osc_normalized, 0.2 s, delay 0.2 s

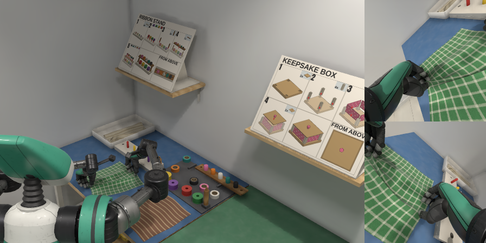R 733 -221 16, -1 4 -100, 72 69 2, 22, tips 15 25 124, 21 61 124, 4 64 124, -13 61 122, -28 63 109. L 620 -40 16, 4 -1 -100, -82 -57 -3, 0, tips 16 -45 122, 23 -58 125, 3 -55 125, -13 -51 122, -28 -53 109. Base. Camera -888 -489 1165, 88 1 -47, 2 -100 1

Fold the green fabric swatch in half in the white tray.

[0.000, 0.000, 0.000, 0.000, 0.000, 0.000, 1.00, -0.005, -0.030, 0.022, 0.001, 0.004, 0.008, 0.000, 0.000, 0.000, 0.000, -0.014, 0.000, 0.003, -0.009, 0.000, 0.000, 0.000, 0.000, 0.000, 0.000, 0.000, 1.00, 0.000, 0.000, 0.000, 0.000, 0.000, 0.000, 0.000, 0.000, 0.000, 0.000, 0.000, 0.000, 0.000, 0.000, 0.000, 0.000, 0.000, 0.000]
